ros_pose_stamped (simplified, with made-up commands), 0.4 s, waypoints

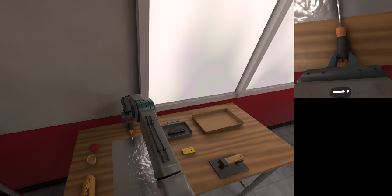R 711 56 17, -11 0 -99, 6 100 -1, 31. Base. Camera 8 125 769, 78 -24 -57, -29 -96 0
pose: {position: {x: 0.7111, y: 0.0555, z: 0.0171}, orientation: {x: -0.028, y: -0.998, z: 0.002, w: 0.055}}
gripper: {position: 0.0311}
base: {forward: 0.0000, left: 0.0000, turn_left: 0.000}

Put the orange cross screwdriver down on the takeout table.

pose: {position: {x: 0.7101, y: 0.0559, z: 0.0169}, orientation: {x: -0.028, y: -0.998, z: 0.003, w: 0.051}}
gripper: {position: 0.0487}
base: {forward: -0.0002, left: 0.0000, turn_left: 0.000}
